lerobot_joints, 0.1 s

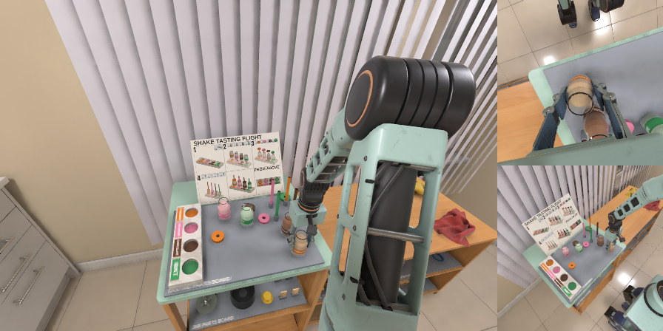R joints 27 27 9 121 -8 33 -12, 414 -132 66, -1 0 -100, 0 100 0, 50. Torso joints 384. Base. Camera 7 120 699, 81 -14 -57, -17 -99 0
{"j1.pos": 27.0, "j2.pos": 27.1, "j3.pos": 9.4, "j4.pos": 121.2, "j5.pos": -8.1, "j6.pos": 32.7, "j7.pos": -11.7, "grip.pos": 36, "t1.pos": 384.2, "forward.pos": 0.0, "left.pos": 0.0, "turn_left.pos": 0.0}

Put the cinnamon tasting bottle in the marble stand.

{"j1.pos": 27.2, "j2.pos": 26.4, "j3.pos": 9.6, "j4.pos": 121.2, "j5.pos": -7.9, "j6.pos": 33.4, "j7.pos": -11.9, "grip.pos": 29, "t1.pos": 384.3, "forward.pos": 0.0, "left.pos": 0.1, "turn_left.pos": 0.0}
